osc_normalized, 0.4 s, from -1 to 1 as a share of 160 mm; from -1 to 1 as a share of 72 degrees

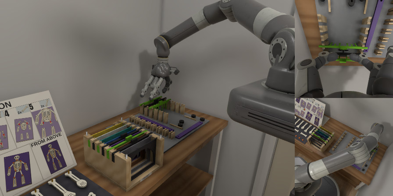R 722 -142 130, -1 0 -100, -15 99 0, 32, tips 0 -29 158, 30 125 157, 0 26 160, -30 125 157. Base. Camera -159 740 559, 70 -62 -35, -65 -76 4

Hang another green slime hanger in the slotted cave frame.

[0.001, -0.002, -0.152, 0.002, 0.000, 0.007, 0.59, 0.000, 0.000, 0.000, 0.000, 0.000, 0.000, 0.000, 0.000, 0.000, 0.000, 0.000, 0.000, 0.000, 0.000, 0.000]
